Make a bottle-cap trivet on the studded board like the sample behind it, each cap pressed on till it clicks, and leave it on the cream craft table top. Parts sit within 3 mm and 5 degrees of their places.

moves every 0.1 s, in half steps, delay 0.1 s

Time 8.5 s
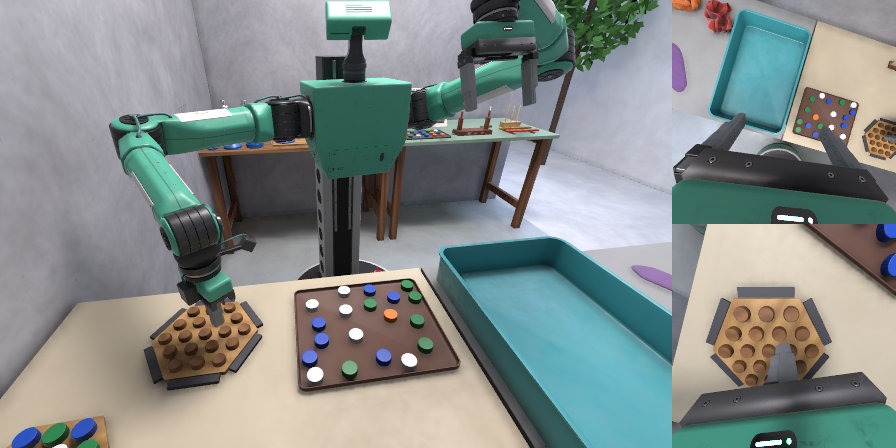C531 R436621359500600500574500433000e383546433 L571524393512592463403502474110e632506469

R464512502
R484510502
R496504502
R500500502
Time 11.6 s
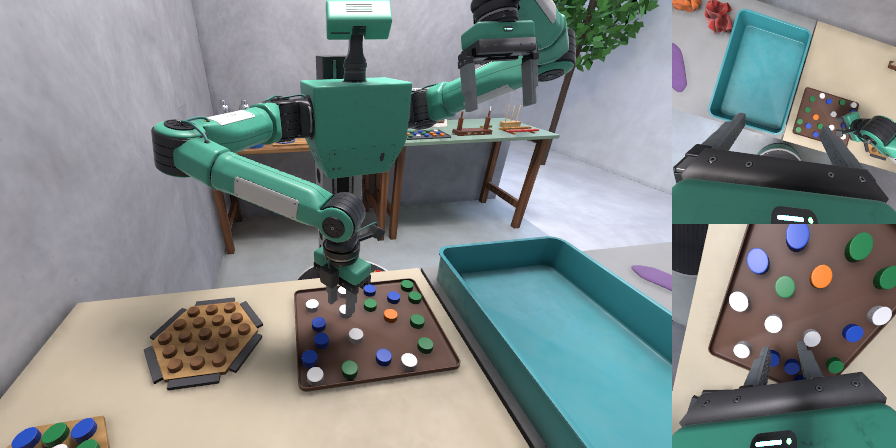C531 R504620369500600500573500432039e419545408 L571524393512592463403502474110e632506469

R602508517
R590512515
R564518511
R543520509
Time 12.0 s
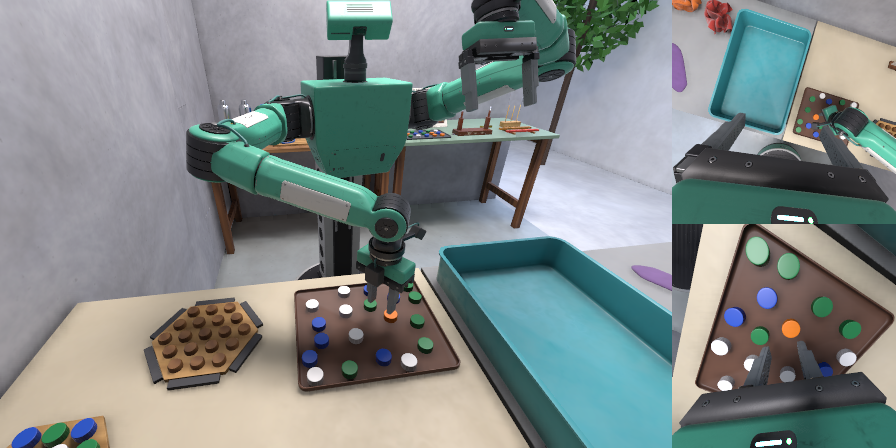C531 R524622372500600500573500432039e437546403 L571524393512592463403502474110e632506469

R521516504
R508512503
hold
hold
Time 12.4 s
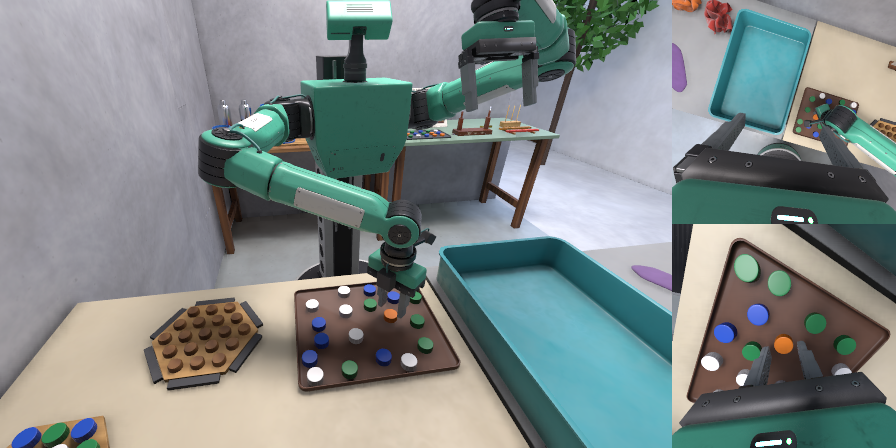C531 R528626373500600500573500432039e443548402 L571524393512592463403502474110e632506469

hold
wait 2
R496500500
hold
R498498502
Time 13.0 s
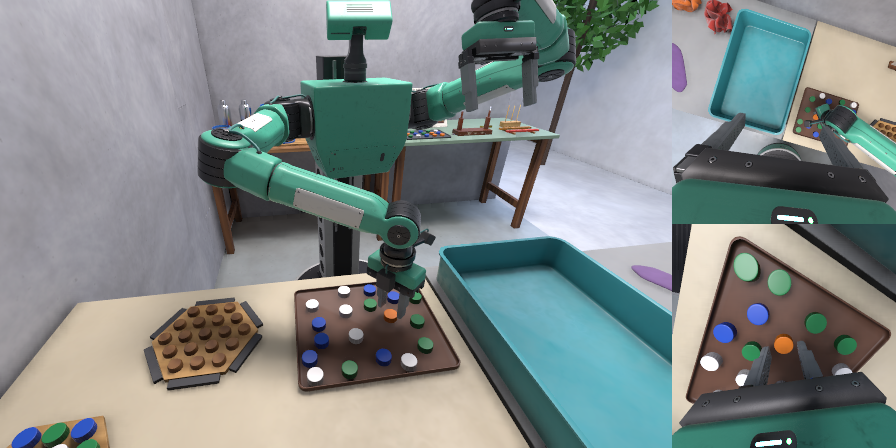C531 R528626373500600500573500432039e443548402 L571524393512592463403502474110e632506469

hold
hold
R500506504
R500514504
R500518502
